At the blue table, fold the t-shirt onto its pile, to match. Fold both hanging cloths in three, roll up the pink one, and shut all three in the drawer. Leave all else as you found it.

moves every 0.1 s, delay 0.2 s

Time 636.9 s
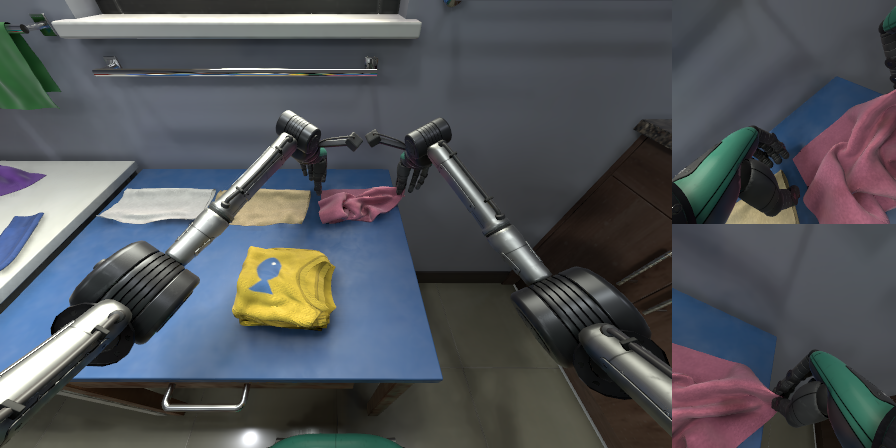C547 R546603382497600501525499597000t517536624i522550625m508549626r488547622l472549609e575576281 L491601381502600501493501400040t515481624i521426625m504426625r487425622l472423609e443570287 E500533

R510500501500490501500 L510501501
R504500500
R500499499
hold
hold
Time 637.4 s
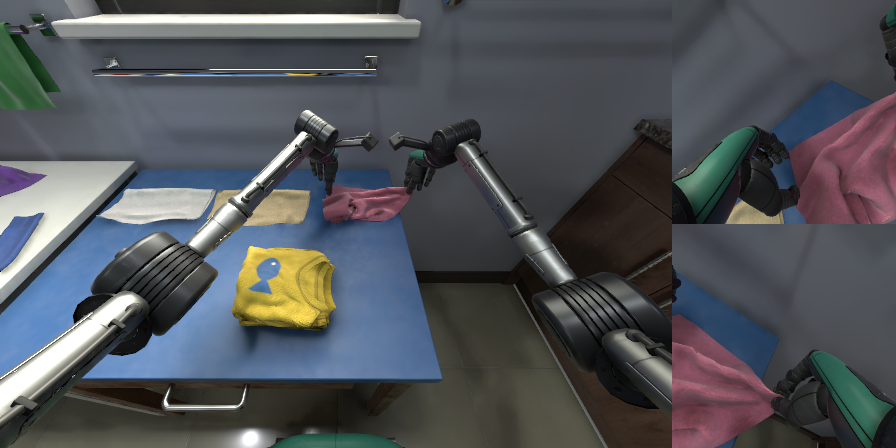C547 R552603382495600501506500600000t517536624i522550625m508549626r488547622l472549609e580576279 L497602382500600500495500400040t515481624i521426625m504426625r487425622l472423609e449568288 E500533

hold
R500500500500500501500 L503501504
R500500500500500503500 L506503507500502500500
R501500500500500504500 L508503509
R501500500501500504500 L507504508501502500500
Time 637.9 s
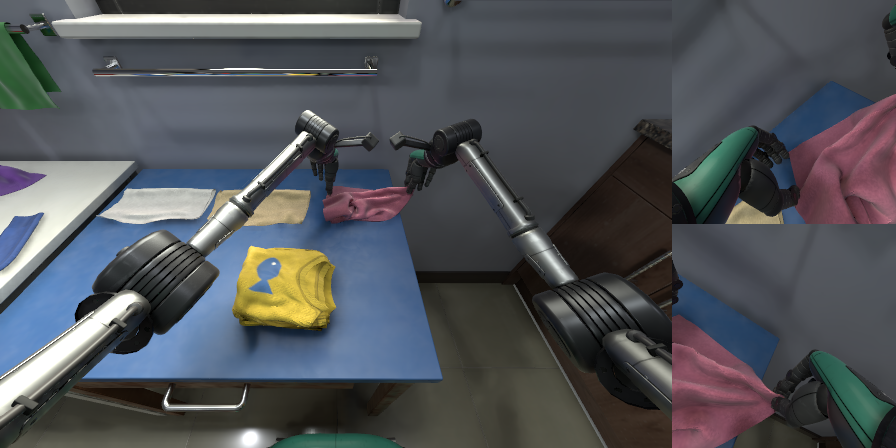C547 R552603382494600501506500600000t517536624i522550626m508549626r488547622l472549609e580576279 L498602384500600500495500400040t515481624i521426625m504426625r487425622l472423609e449567288 E500533

L506504507501502500500
R500499499500500502500 L504506505501502500500e504492503
L504506504e502492503
R500500500500500501500 L501506503501501500500e500495502
L501508501e500499501
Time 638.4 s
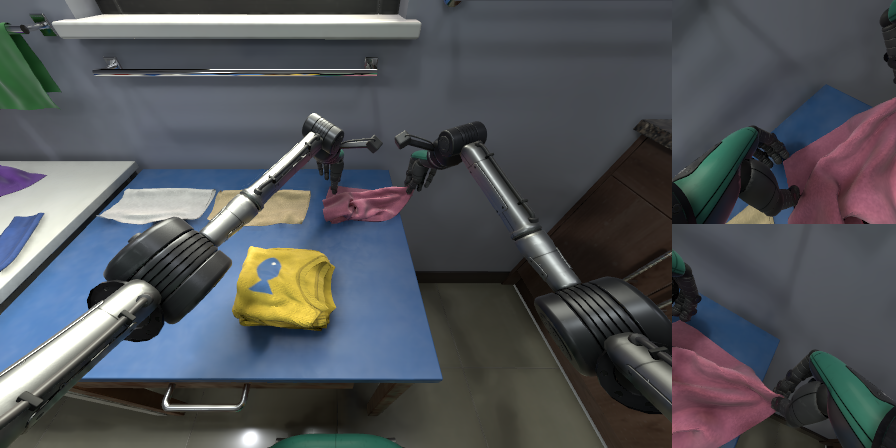C547 R552603382489599501506500600000t518536624i522550626m508549626r488547622l472549609e581577278 L501605387500600501491501400040t515481624i521426625m504426625r487425622l472423609e454563290 E500533

L500507501e499499501
R500499499 L500508500e499499501
L500509499e499500500
L500510499
L500510500
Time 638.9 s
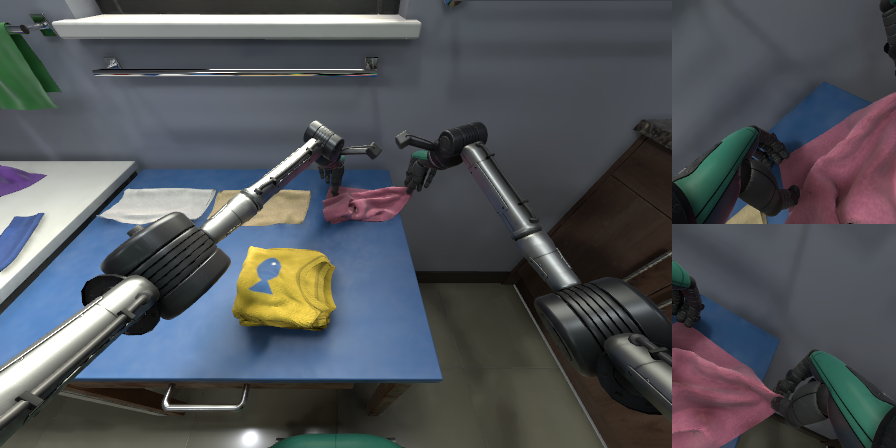C547 R552603382488599501506499600000t517536624i522550626m508549626r488547622l472549609e581577278 L501609388500600501490501400040t515481624i521426625m504426625r487425622l472423609e454562290 E500533

L500507500
R500500500
hold
hold
L500503500
L500504500t500499501
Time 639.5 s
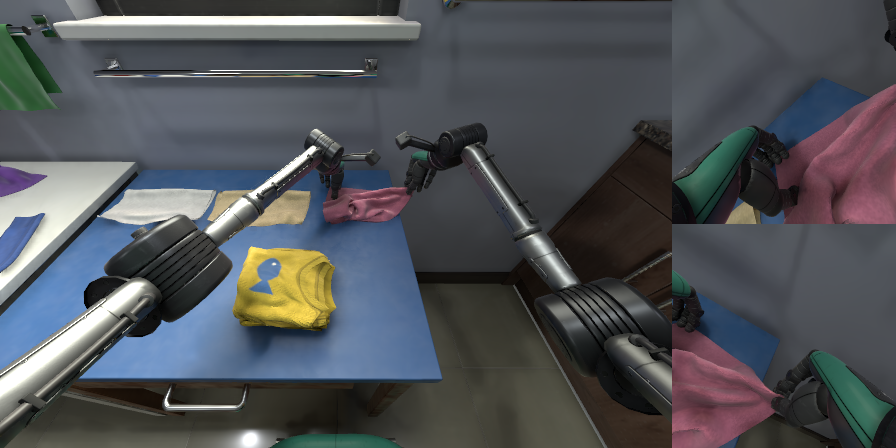C547 R552604382488599501506499600000t517536624i522550626m508549626r488547622l472549609e581577278 L501612388500600501490501400040t515481624i521426625m504426625r487425622l472423609e455562290 E500533

hold
Lt500499501i500500501
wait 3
Lt500493499i500507499m500505500r500505500l500506500
hold
Lm500505500r500505500l500506500
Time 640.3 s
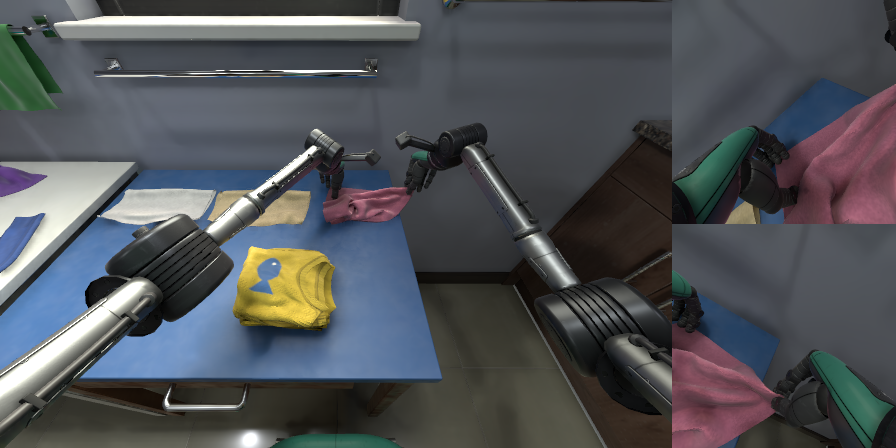C547 R552604382488599501506499600000t518536624i522550626m508549626r488547622l472549609e581577278 L502612388500600501490501400039t515481625i521426626m504426625r487425622l472423609e455562290 E500533

Lt501495500i500505500m500505500r500505500l500505500
L499504499r500505500l500505500
Lt501496500i500504500m500504500r500505500l500505500
Lt501495500i500505500m500504500r500505500l500505500
Lt500495500i500505500m500504500r500505500l500505500
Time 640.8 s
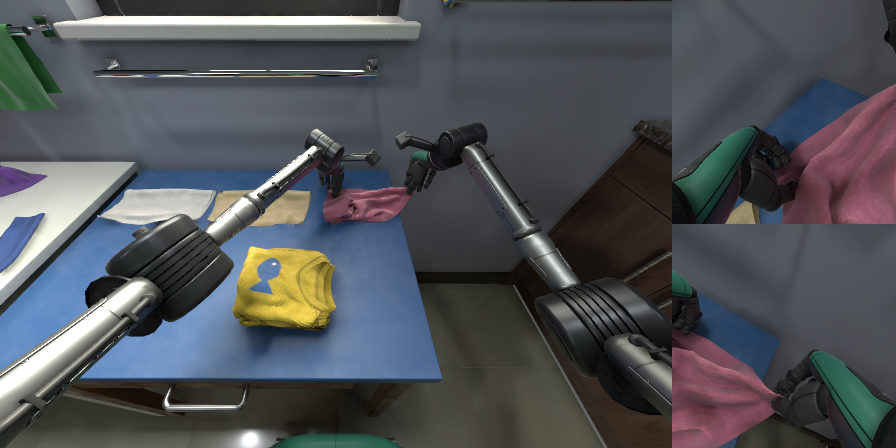C547 R552604382488599501506499600000t518536624i522550626m508549626r488547622l472549609e581577278 L502613388500600502490502400025t514474624i521435625m504434625r487434622l472432609e455562290 E500533

Lt500495500i500505500m500504500r500505500l500505500
Lt500495500i500505500m500504500r500505500l501505500
Lt500494500i500505500m500504500r500505500l501505500
Lt501494500i500506500m500504501r500505500l500505500
Lt501494500i500506500m500504501r500505500l500505500
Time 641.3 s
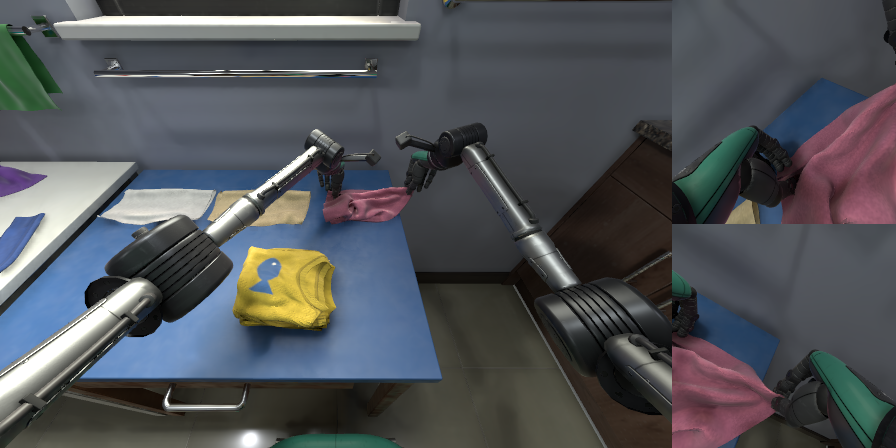C547 R552604382488599501506499600000t518536624i522550626m508549626r488547622l472549609e581577278 L502613388500600502490502400014t514469625i521441626m504440625r487442622l472440609e455562290 E500533

Lt501493499i500507499m500505500r500505500l500505500
Lt501492499i500508498m500506499r500506500l500505500
Lt501497499i500504499m500506499r500505500l500504500
Lm500506499
Lt501489497i500506498m500503498
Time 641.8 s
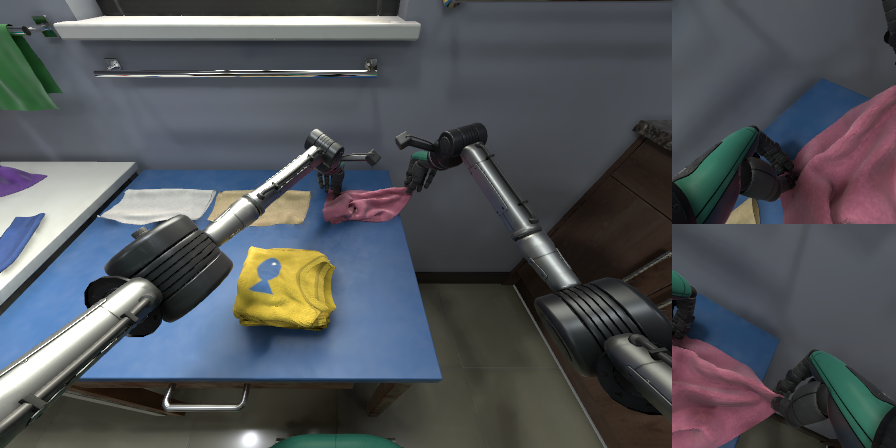C547 R552604382488599501506499600000t518536624i522550626m508549626r488547622l472549609e581577278 L502612388500600502490502400004t514465625i521446626m504446626r487450622l472448609e455562290 E500533

Lt503474491i499513495m500506497
Lt505462483i498520491m501509495
Lt506459478i497522489m501511494
Lt506460479
hold
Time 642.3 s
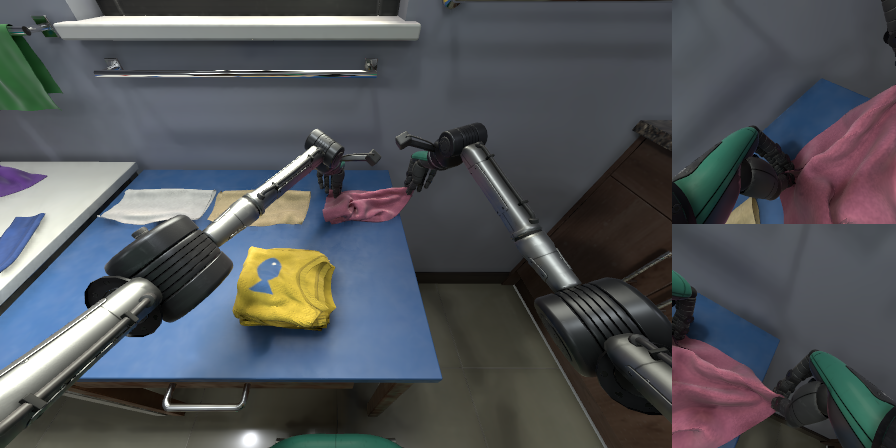C547 R552604382488599501506499600000t518536624i522550626m508549626r488547622l472549609e581577278 L502612388500600502490502401000t515462625i522448626m504447626r487452622l472451609e455562290 E500533

hold
Li497522489m501512494
Lt505460479
Lm500512494
Li498523489
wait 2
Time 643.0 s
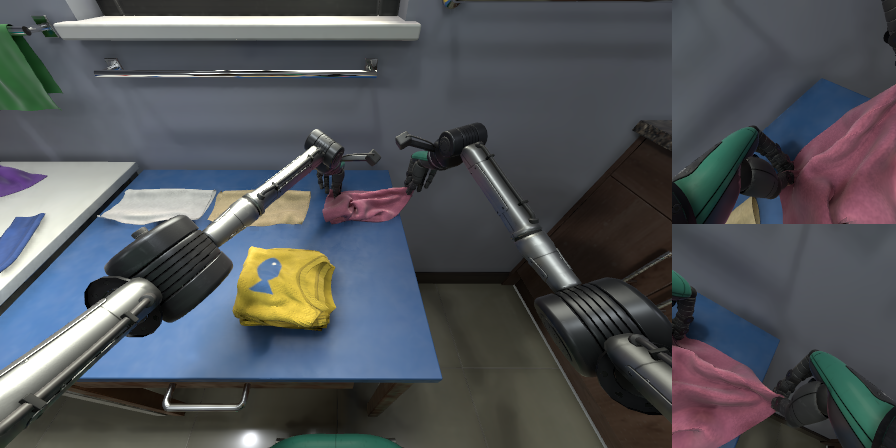C547 R552604382488599501506499600000t518536624i522550626m508549626r488547622l472549609e581577278 L502612388500600502490502401000t514461625i521448626m505447626r487452622l472451609e455562290 E500533

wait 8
R500499500 L497499499500499500500
R500498500501499500500 L496494498500498500500e489501502
R500495500502499499500 L495489497501498500500e486501502
R500494500503499499500 L495485496502498500500
R500491499503499499500 L495481495
R500492498503499499500 L495481494502499500500
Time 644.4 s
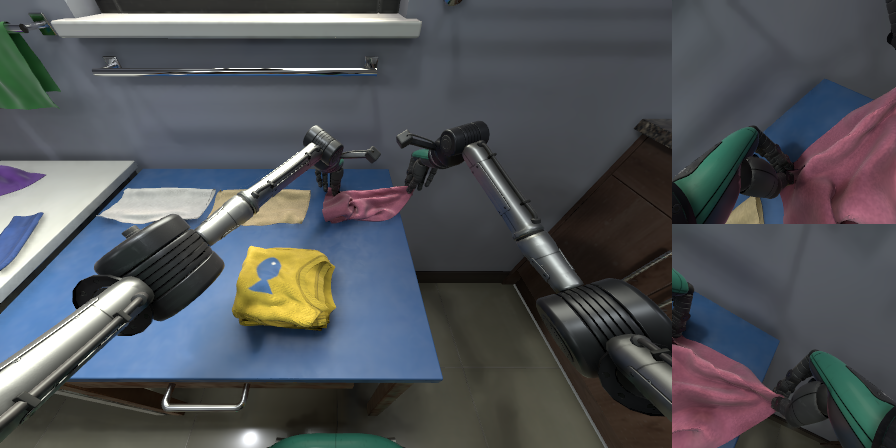C547 R552603382488599502506498600000t518536624i522550626m508549626r488547622l472549609e581577278 L501610387500600502492502400000t514461625i521447626m505447626r487453622l472451609e451563290 E500533

R500490499503499499500 L495481495502499500500
R499488499503499499500 L495481495503499500500
R498485498503499499500 L494479495503499499500
R498483497504498499500 L494478494503499499500
R498481497505498498500 L493477493504499498500
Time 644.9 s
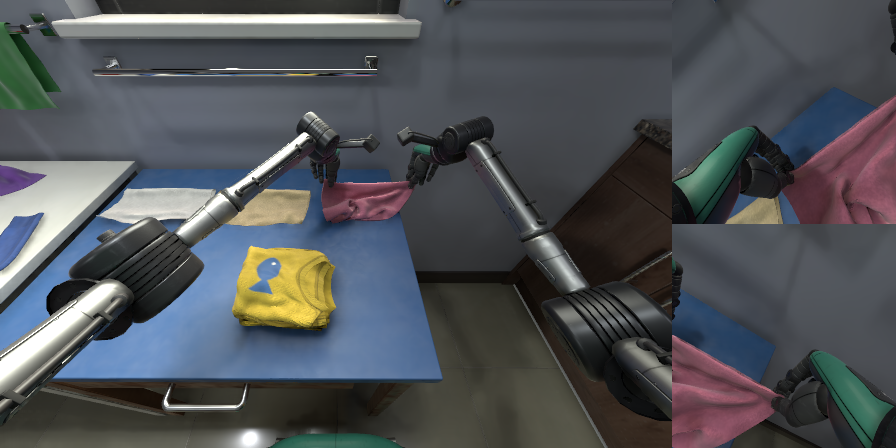C547 R552598382490599508504493600000t518536624i522550626m508549626r488547622l472549609e583577277 L498600385500600507494507400000t514461625i521447626m505447626r487453622l472451609e444564290 E500533

R498480497505498498500 L493476493504500498500
R496477496504498498500 L492475493504500498500
R496475495504498499500 L492474493504500498500
R496473495505498499500 L491473492505500498500
R497474495505498499500e507494500 L491474492505500498500e483497498
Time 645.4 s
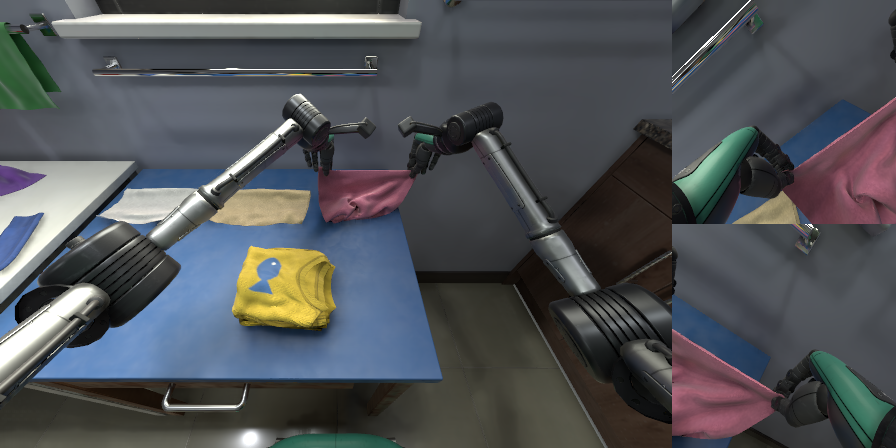C547 R550588381493599515500485599000t518536624i522550626m508549626r488547622l472549609e585577276 L495588382503599514495514401000t514461625i521447626m505447626r487453622l472451609e437564289 E500533

R498482496 L493483495
R500493498501499499500 L496493498
hold
hold
hold
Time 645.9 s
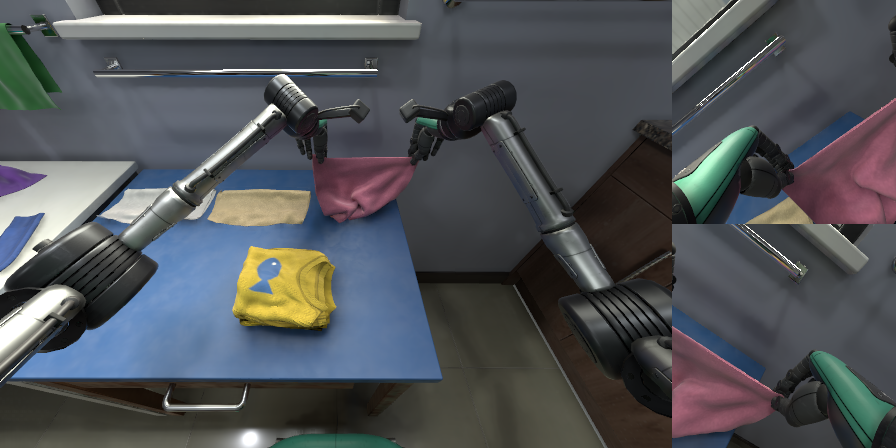C547 R548578379494598521497479598000t518536624i522550626m508549626r488547622l472549609e587575277 L492578379506598521496521402000t514461625i521447626m505447626r487453622l472451609e431564288 E500533

R502499500
hold
R501495499501501500500 L499495499501500500500
R499486496502501500500 L500487497502500500500
R498478494503500500500 L500479495503500500500
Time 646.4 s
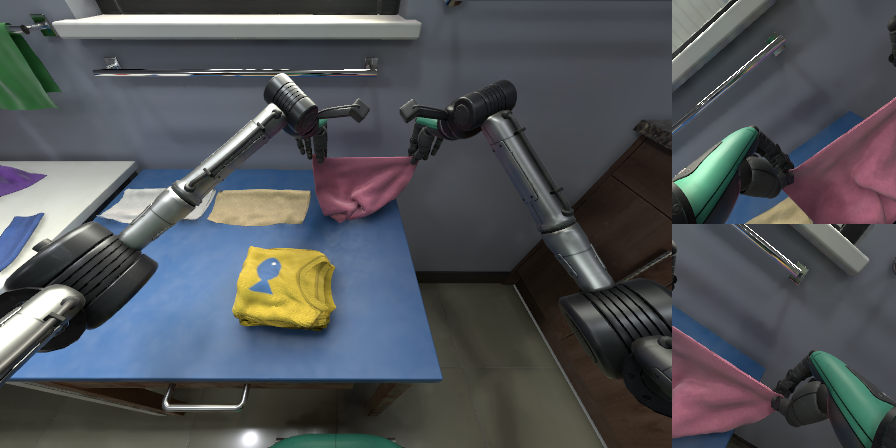C547 R549578379494598521497479598000t518536624i522550626m508549626r488547622l472549609e587575277 L492578379506598520496521402000t514461625i521447626m505447626r487453622l472451609e431564288 E500533

R498474493504500500500 L501474493504500500500
R498474492504500500500 L501473493504500500500
R499473492504500500500 L501473493504500500500
R500472492504500500500 L500473492504500500500
R500472492504500500500 L500472491504500500500
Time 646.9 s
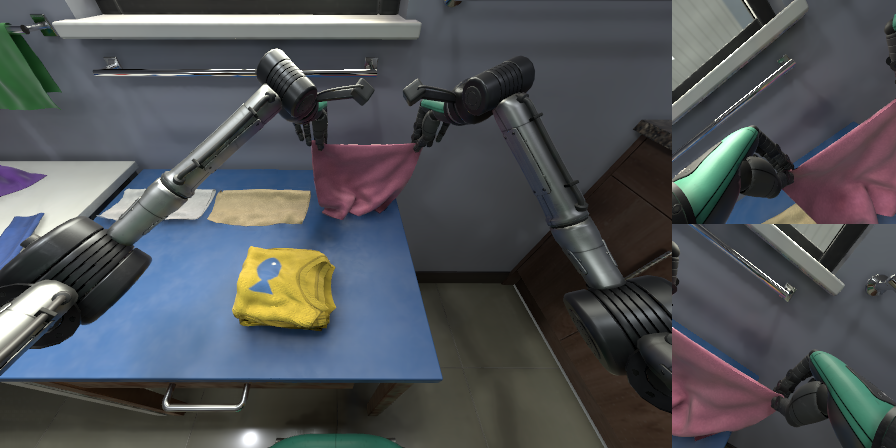C547 R547567376494596527498473596000t518536624i522550626m508549626r488547622l472549609e587573277 L493567377507596526496527404000t514461625i521447626m505447626r487453622l472451609e429562289 E500533

R500471492505499500500 L500471491504500500500
R500470491505499500500 L500470491505500500500e496489503
R500470491505500500500 L500470491505500500500
R500469491505500500500 L500469491505500500500
R500468490505500500500 L500468490505500500500
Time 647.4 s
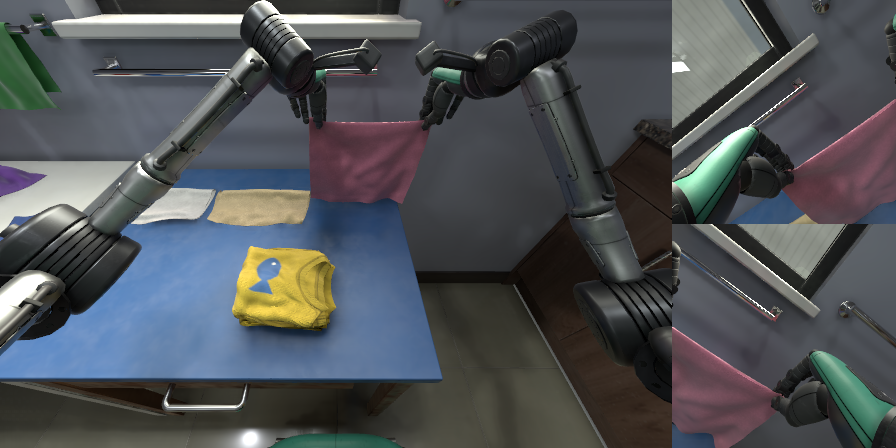C547 R547552372494593535497465594000t518536624i522550626m508549626r488547622l472549609e589570278 L493552373507594534496535406000t514460625i521447626m505447626r487452622l472451609e428558290 E500533

R500467490505500501500 L500468489505500500500
R500467489505500501500 L500468490505500500500
R500467489506500500500 L500466490506500500500
R500465489506500500500 L500465489506500500500
R500464489506500500500 L500464488506500500500e498485502
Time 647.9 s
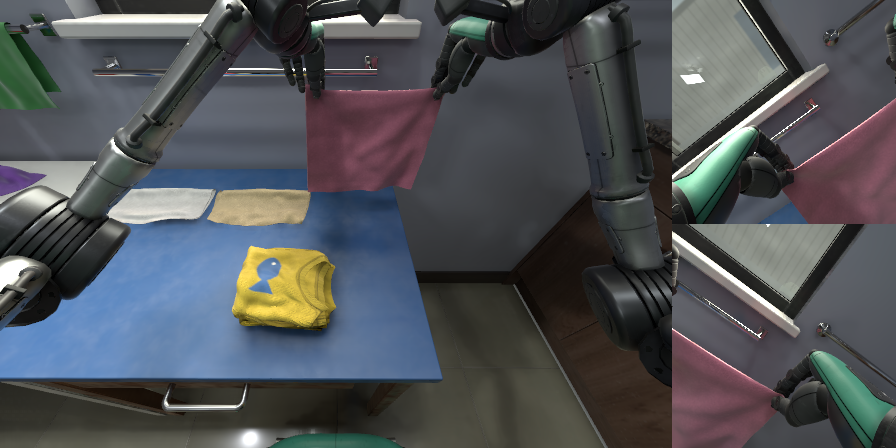C547 R547536367493590543498457590000t518536624i522550626m508549626r488547622l472549609e590566280 L493536368507590543496543410000t514460625i521447626m505447626r487452622l472451609e427553291 E500533

R500471491505500500500 L500472491505500500500
R500485495 L499485495
hold
hold
hold
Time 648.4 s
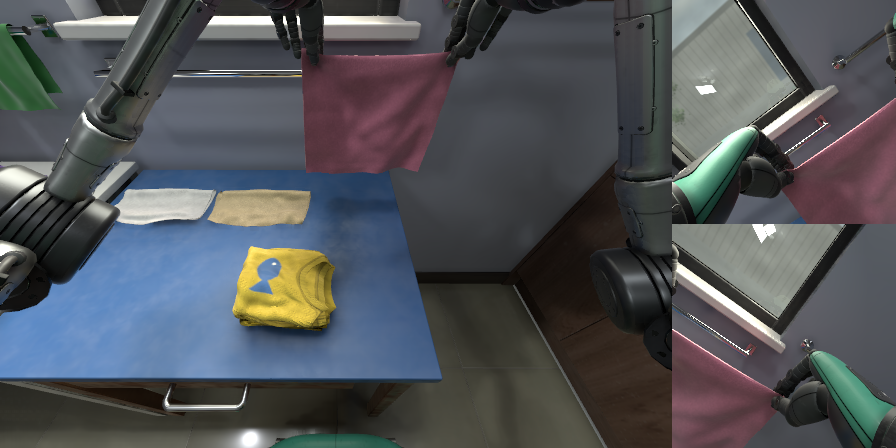C547 R547524364494586550498450586000t518537624i522551626m508549626r488547622l472549609e590562283 L493524364507587550496550413000t514460625i521447626m505447626r487452622l472451609e427547292 E500533

hold
L500499499
hold
hold
hold
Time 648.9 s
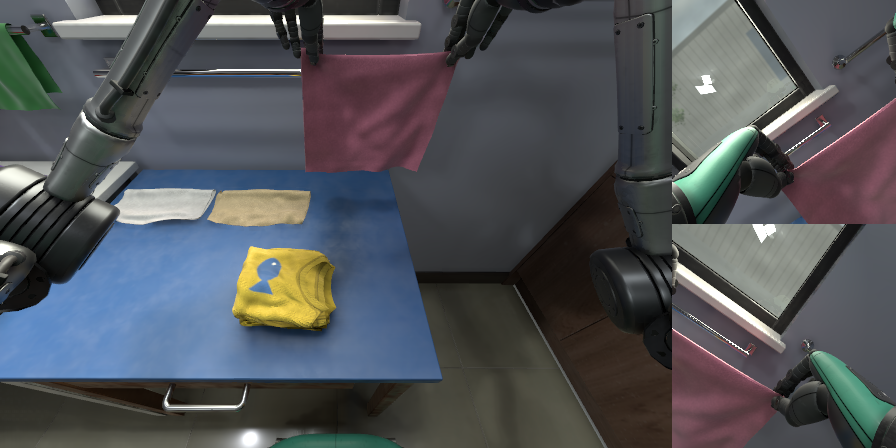C547 R547524364494586550498450586000t518537624i522551626m508549626r488547622l472549609e590561282 L493524364507587549496550413000t514460625i521447626m505447626r487452622l472451609e427547292 E500533

hold
hold
hold
hold
hold
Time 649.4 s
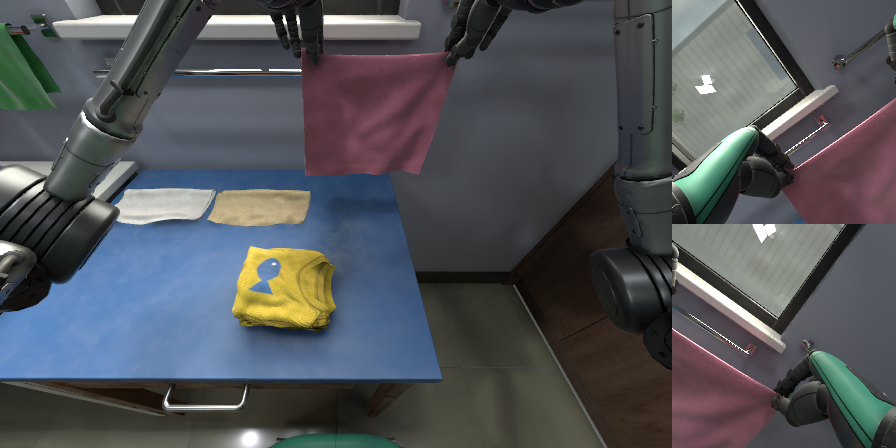C547 R547524364494586550498450586000t518537624i522551626m508549626r488547622l472549609e590561282 L493524364507587549496550413000t514460625i521447626m505447626r487452622l472451609e427547292 E500533

hold
hold
hold
hold
hold
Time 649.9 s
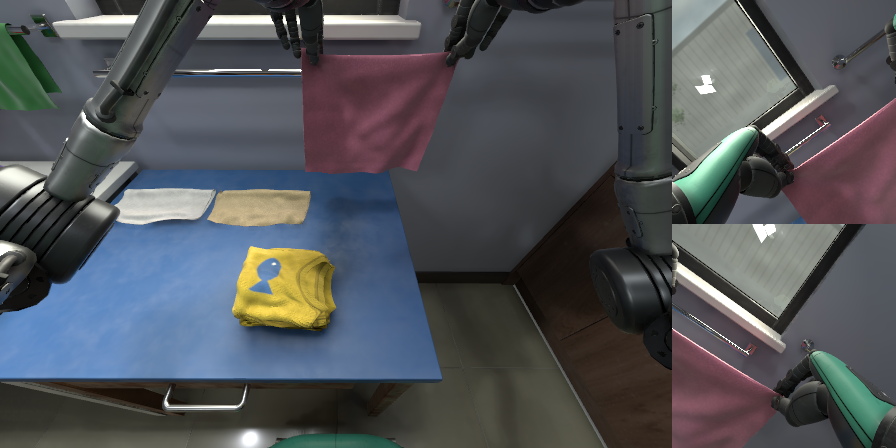C547 R547524364494586550498450586000t518537624i522551626m508549626r488547622l472549609e590561282 L493524364507587549496550413000t514460625i521447626m505447626r487452622l472451609e427547292 E500533

hold
hold
hold
hold
hold
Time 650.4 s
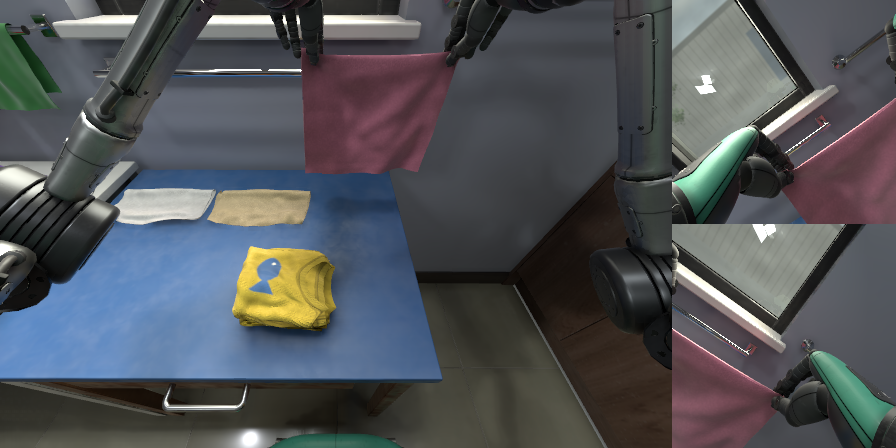C547 R547524364494586550498450586000t518537624i522551626m508549626r488547622l472549609e590561282 L493524364507587549496550413000t514460625i521447626m505447626r487452622l472451609e427547292 E500533

hold
hold
hold
hold
B499503500
